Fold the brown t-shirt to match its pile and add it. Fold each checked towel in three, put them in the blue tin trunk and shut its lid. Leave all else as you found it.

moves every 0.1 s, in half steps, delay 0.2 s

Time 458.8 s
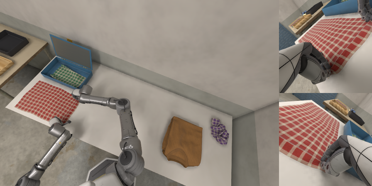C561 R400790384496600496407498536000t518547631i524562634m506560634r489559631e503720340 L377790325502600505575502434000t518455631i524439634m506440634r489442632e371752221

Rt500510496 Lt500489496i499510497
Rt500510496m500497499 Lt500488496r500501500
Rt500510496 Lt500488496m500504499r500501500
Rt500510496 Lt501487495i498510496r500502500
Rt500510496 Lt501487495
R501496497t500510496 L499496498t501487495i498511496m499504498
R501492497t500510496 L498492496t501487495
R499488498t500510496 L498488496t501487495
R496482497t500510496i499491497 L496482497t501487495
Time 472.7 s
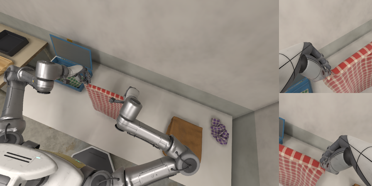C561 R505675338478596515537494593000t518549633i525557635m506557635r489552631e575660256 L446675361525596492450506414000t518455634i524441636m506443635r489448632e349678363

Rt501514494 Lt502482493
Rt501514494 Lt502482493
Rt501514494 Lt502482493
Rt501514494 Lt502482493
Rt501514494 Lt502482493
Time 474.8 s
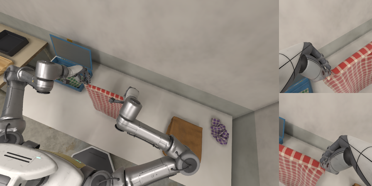C561 R505675337478596514537495593000t518549633i525557635m506557635r489552631e575659256 L446675360525596491450505414000t518455634i524441636m506443635r489448632e348678363

Rt501514494 Lt502482493
Rt501514494 Lt502482493
R499502498t501514494 L499502498t502482493
R499508498t501514494 L500508500t502482493
R501512502t501514494 L501512502t502482493
R500514504t501514494 L500514504t502482493
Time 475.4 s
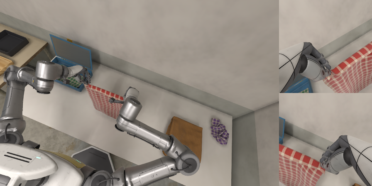C561 R505676337478596514537495593000t518549633i525557635m506557635r489552631e575660256 L446676361525596491450505414000t518455634i524441636m506443635r489448632e348678363

R501512506t501514494 L501514506t502482493
R502512508t501514494 L502512508t502482492
R503510510t501514494 L503508510t502483492
R504508512t501514494 L504506512t502482493
R506506515t501514494 L506506515t502482493
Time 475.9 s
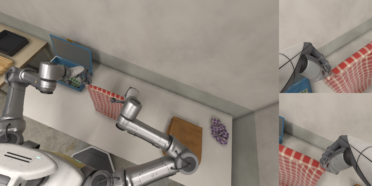C561 R506680340478596514537495593000t518549633i525557635m506557635r489552631e575662256 L446680363525596491450505414000t518455634i524441636m506443635r489448632e348681363

R508506520t501514494 L506506520501500502500t502482493
R508506525499500498500t501514494 L507506523t502482493
R508504525t501514494 L509506527t502482493
R509504527t501514494 L509506527503500501500t502482493
R509506527501502497500t501514494 L509508527t502482493
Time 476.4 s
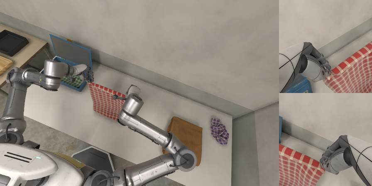C561 R508682345478597513537495593000t518549633i525557635m506557635r489552631e575665259 L449682368524597491450505414000t518455634i524441636m506443635r489448632e349683363

R508510525t501514494 L511510526t502482493
R508514525t501514494 L508514525t502482493
R509518527t501514494 L508516525t502482493
R510520528502500499500t501514494 L509520527503500501500t502482493
R509524527501500497500t501514494 L510524528t502483492
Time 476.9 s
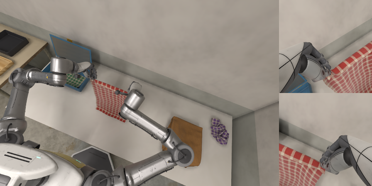C561 R511685353480597513537495593000t518549633i525557635m506557635r489552631e574667263 L452685376523597492450505414000t518455634i524441636m506443635r489448632e351685363

R509526527t501514494 L510526528t502483492
R510526528504500498500t501514494 L510528528502500499500t502482493
R511528530504500498500t501514494 L510528528504500500500t502482493
R511530530t501514494 L511528530504498500500t502482493
R512530532501502497500t501514494 L511530530t502482493
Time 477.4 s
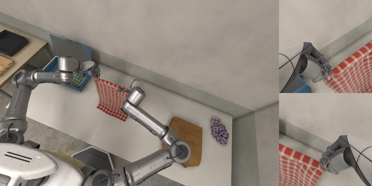C561 R514692361481597514537494593000t518549633i525557635m506557635r489552631e573672267 L455692384523597493449506414000t518455633i524441636m506444635r489448632e353690363

R512532532503502496500t501514494 L512532532502500499500t502482493
R513534534t501514494e495520516 L513534534504500500500t502482493
R511536535503500496500t501514494 L514536536t502482493
R511536535503500496500t501514494 L514536536504498500500t502482493
R514538536t501514494 L512540537504498500500t502482493
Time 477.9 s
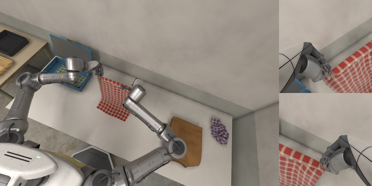C561 R518701371483597515538492592000t518548633i525557635m506557635r489552631e571678271 L458701394522597496450508414000t518455634i524441636m506443635r489448632e355695363

R515540537504502498500t501514494 L512538537505500497500t502482493
R513538538505502497500t501514494 L514538536505500497500t502482493
R513538538504500495500t501514494 L514540536t502482493
R514540536504500495500t501514494 L513540538504498500500t502482493
R514538536505502497500t501514494 L513540538506498499500t502482492
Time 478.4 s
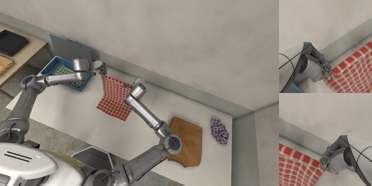C561 R522712381486597517538489592000t518548633i525557635m506557635r489552631e569685275 L463712404523597499450511414000t518455634i524441636m506443635r489448632e358701362

R514538536505502497500t501514494 L514538536505498497500t502483492
R512540537t501514494 L514536536505498497500t502482492
R512538537505502497500t501514494 L514538536505500497500t502482493
R512536537507502496500t501514494 L512540537507500496500t502482493
R514538536507500496500t501514494e483524520 L512538537507498496500t502482493
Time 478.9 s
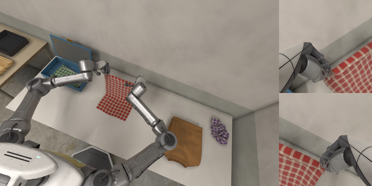C561 R526723392488597520538486591000t518548633i525557635m506557635r489552631e565692279 L467723415524597503451514414000t518455633i524441636m506444635r489448632e362706362

R514540536505500497500t501514494e482524521 L514538536507498496500t502482493
R515538537507502496500t501514494e481524519 L512538537508498498500t502482493
R514540536507502496500t501514494e477530521 L514540536508498498500t502482493
R514538536507502496500t501514494 L514540536507498496500t502482493
R512538537508502498500t501514494 L514540536507498496500t502482493
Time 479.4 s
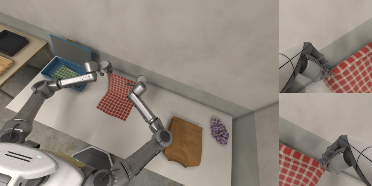C561 R530734403491596525539480590000t518548633i525557635m506557635r489552631e561699284 L471734426525596509452520414000t518455634i524441636m506443635r489448632e367712360

R512540537510502497500t501514494 L513538538507498496500t502482493
R515540537509502495500t501514494 L513540538509498495500t502482493
R515540537509502495500t501514494 L512540537509498495500t502482493
R512540537509502495500t501514494 L514540536508498494500t502482493
R509530527t501514494 L509528527t502482493
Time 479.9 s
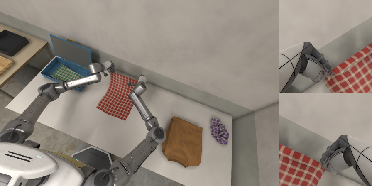C561 R535745414494595531539473588000t518548633i525557635m506557635r489552631e555707289 L475745436528595515454527415000t518455634i524441636m506443635r489448632e375717359

Rt501514494 L503512510504500498500t502482493
R499498498t501514494 Lt502482493
Rt501514494 Lt502482493
Rt501514494 Lt502482493
Rt501514494 Lt502482493
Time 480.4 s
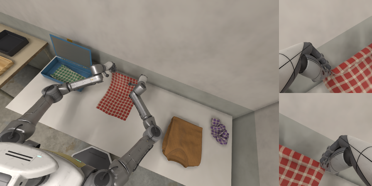C561 R536750418496594534539470587000t518548633i525557635m506557635r489552631e550711292 L477750441530594518455530416000t518455634i524441636m506443635r489448632e379720357

Rt501514494 Lt502482493
R499498498t501514494 Lt502482493
Rt501514494 Lt502482492
Rt501514494 Lt502482492
Rt501514494 Lt502482493
Rt501514494 Lt502482493
R498498496t501514494 L498498496t502482493
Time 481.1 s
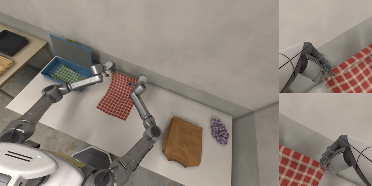C561 R536750418496594534539470587000t518548633i525557635m506557635r489552631e550712291 L477750441530594518455530416000t518455634i524441636m506443635r489448632e379720357

R497504486t501514494 L497504486t502482493
R495512473t501514494 L493512474501500502500t502482493e491510496
R492516468501500497500t501514494 L492518468t502482493e487516493
R490520467t501514494 L492518468501500502500t502482493e488518490
R488522468496500497500t501514494 L490524467502500504500t502482493
R488526468t501514494e505508488 L488526468500500504500t502482493
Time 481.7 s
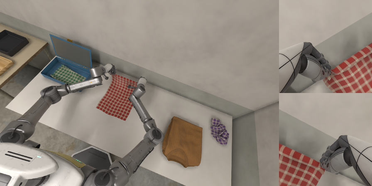C561 R535753413497594535539469587000t518548633i525557635m506557635r489552631e552714288 L476753436529594518455531416000t518455634i524441636m506443635r489448632e376723356

R488530468493498499500t501514494 L486530469496502505500t502482492
R488534468491498500500t501514494 L488530468492502506500t502482492
R486534469489498501500t501514494 L487534466491502509500t502482493
R486532469488498504500t501514494 L488534468491502509500t502482493
R489530470488498502500t501514494 L489532470490502507500t502482493
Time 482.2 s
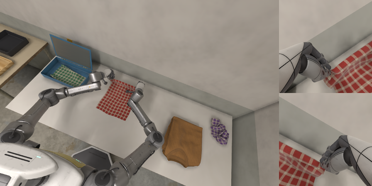C561 R532762405497596529538474589000t518548633i525557635m506557635r489552631e555717283 L473762428525596515453526415000t518455634i524441636m506443635r489448632e372728353

R489530470488498502500t501514494 L490530472490502507500t502482493
R488528472486500503500t501514494 L488528472491502509500t502482493
R489528474486500503500t501514494 L489526474491502509500t502482493
R488524477486498503500t501514494 L490524476489502510500t502482493
R491524478486498503500t501514494 L492524475488500508500t502482493
